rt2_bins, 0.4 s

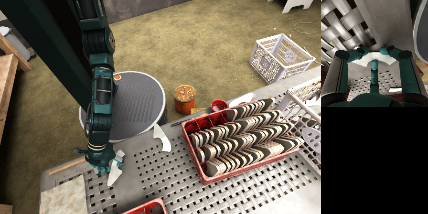R 102 -397 16, 5 -1 -100, 48 87 2, 31, tips 0 -24 152, 20 12 152, -21 12 152. Camera 396 -575 697, -16 56 -81, 99 13 -10

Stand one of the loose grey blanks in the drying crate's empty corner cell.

0 128 132 129 128 129 100 229 128 128 128 128 128 128 128 128 128
